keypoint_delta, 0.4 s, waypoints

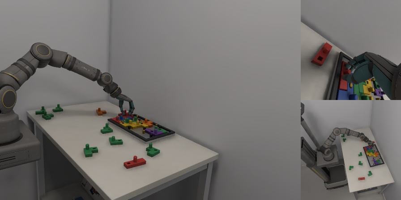R -101 391 1212, 10 99 -5, 95 -8 29, 18, tips 13 25 105, 21 54 106, 6 55 106. Base. Camera 435, 2 25 97, 100 -7 0

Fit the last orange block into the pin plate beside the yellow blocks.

R496474502493501499504501502t500497500i499503500m500502500 B500500500
